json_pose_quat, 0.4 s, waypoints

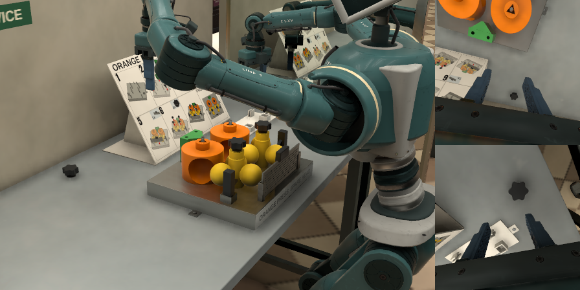R 539 -405 96, -2 0 -100, -40 -92 1, 59. L 483 215 270, 0 0 -100, -4 100 0, 54. Base. Camera -269 1196 644, 47 -79 -40, -86 -52 1
{"right": {"position": [0.539, -0.405, 0.096], "rotation": [0.001, 0.979, -0.205, -0.009], "gripper": 0.059}, "left": {"position": [0.483, 0.215, 0.270], "rotation": [0.002, -0.022, 1.000, 0.000], "gripper": 0.054}, "base": [0.000, 0.000, 0.000]}

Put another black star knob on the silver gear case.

{"right": {"position": [0.555, -0.452, 0.067], "rotation": [0.001, 1.000, -0.028, -0.009]}}
